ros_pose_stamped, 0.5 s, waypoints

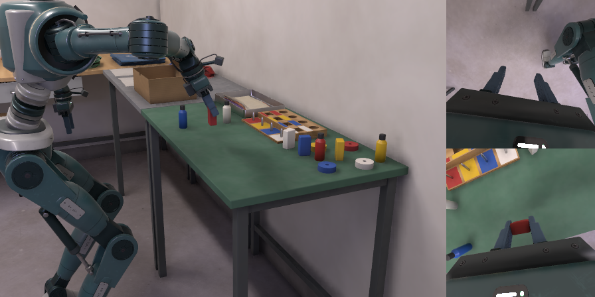R 450 -289 901, 42 -9 -91, -21 -98 0, 34. L 128 396 702, 8 -3 -100, -31 -95 1, 60. Base. Camera -178 -1612 1305, 42 84 -34, 89 -45 -1
right_pose: {position: {x: 0.4501, y: -0.2886, z: 0.9008}, orientation: {x: 0.971, y: -0.101, z: 0.217, w: 0.022}}
right_gripper: {position: 0.0336}
left_pose: {position: {x: 0.1276, y: 0.3957, z: 0.7020}, orientation: {x: 0.987, y: -0.155, z: 0.044, w: 0.010}}
left_gripper: {position: 0.0603}
base: {forward: 0.0000, left: 0.0000, turn_left: 0.000}

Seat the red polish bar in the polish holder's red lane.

right_pose: {position: {x: 0.4505, y: -0.2888, z: 0.9005}, orientation: {x: 0.971, y: -0.101, z: 0.216, w: 0.021}}
right_gripper: {position: 0.0288}
left_pose: {position: {x: 0.1278, y: 0.3956, z: 0.7020}, orientation: {x: 0.987, y: -0.155, z: 0.043, w: 0.009}}
base: {forward: 0.0511, left: -0.0690, turn_left: 0.046}
